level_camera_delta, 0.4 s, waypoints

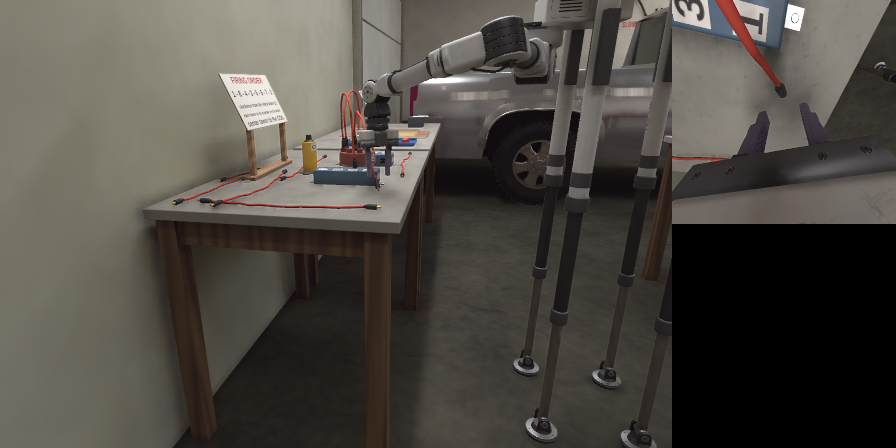R 117 242 1227, 2 100 -9, 99 0 16, 44. Base. Camera 1102, -1 31 95, 100 3 0

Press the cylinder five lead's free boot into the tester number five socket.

R499502501500500501500 B500500500
